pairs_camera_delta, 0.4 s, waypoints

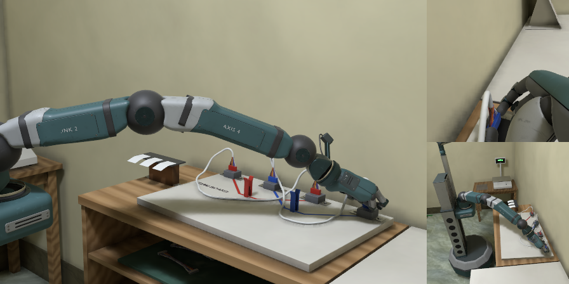R 375 152 1329, 42 56 71, 74 23 -63, 13, tips 19 27 107, 18 65 110, 7 45 63. Base. Camera 505, 2 -97 -24

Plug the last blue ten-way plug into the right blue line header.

position x=-2 y=+15 z=+4 rotation rx=+0.0 ry=-0.2 rz=+0.2 grip=-13 thumb thumb_x=+1 thumb_y=+27 thumb_z=-14 index index_x=+5 index_y=-26 index_z=-18 middle middle_x=+0 middle_y=+1 middle_z=+0 | base forward=+0 left=+0 turn_left=+0.0
